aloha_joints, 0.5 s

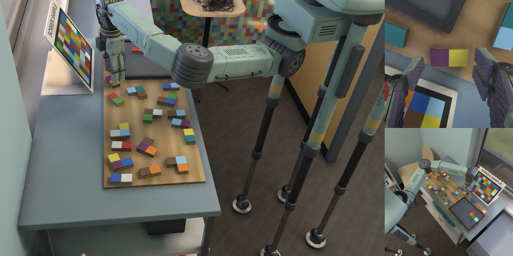R joints -21 101 86 93 78 93 94, 708 -239 55, 0 0 -100, -22 97 0, 66. Torso joints 583. Base. Camera 943 936 879, -32 -68 -66, -93 35 9
[-0.368, 1.770, 1.505, 1.624, 1.369, 1.622, 1.648, 0.55, 0.583, 0.000, 0.000, 0.000]

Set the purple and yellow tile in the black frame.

[-0.368, 1.757, 1.521, 1.631, 1.384, 1.608, 1.646, 0.55, 0.583, 0.000, 0.000, 0.000]
